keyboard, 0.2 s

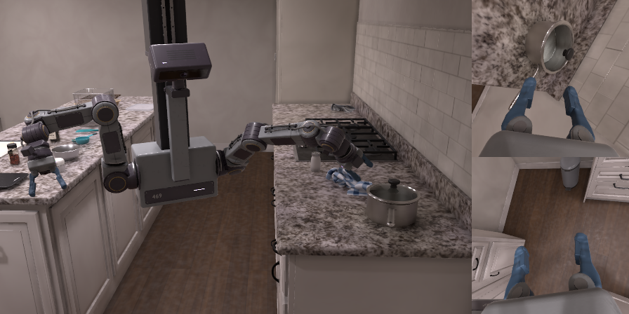R -561 471 1155, 31 79 -53, -92 11 -38, 72. L 398 483 1289, 65 69 31, 67 -72 21, 44. Base. Camera 701, -1 32 95, 100 2 0

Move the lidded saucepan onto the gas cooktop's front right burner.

L> d28 f12 i5 e8 l2
